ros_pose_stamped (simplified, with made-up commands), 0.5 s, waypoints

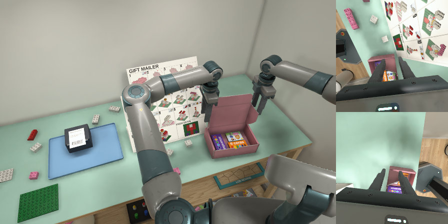R 731 -97 178, 0 0 -100, -95 -30 0, 48. L 652 156 177, 0 1 -100, 96 29 0, 48. Base. Camera -167 222 987, 71 10 -70, 13 -99 -1
right_pose: {position: {x: 0.7306, y: -0.0967, z: 0.1784}, orientation: {x: 0.806, y: -0.592, z: 0.003, w: 0.000}}
right_gripper: {position: 0.0482}
left_pose: {position: {x: 0.6525, y: 0.1564, z: 0.1774}, orientation: {x: -0.594, y: -0.805, z: -0.004, w: 0.002}}
left_gripper: {position: 0.0479}
base: {forward: 0.0000, left: 0.0000, turn_left: 0.000}

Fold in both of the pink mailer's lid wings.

right_pose: {position: {x: 0.7199, y: -0.0621, z: 0.1776}, orientation: {x: 0.805, y: -0.593, z: -0.002, w: 0.001}}
right_gripper: {position: 0.0481}
left_pose: {position: {x: 0.6637, y: 0.1217, z: 0.1766}, orientation: {x: -0.593, y: -0.805, z: -0.002, w: 0.001}}
left_gripper: {position: 0.0480}
base: {forward: 0.0000, left: -0.0002, turn_left: -0.001}
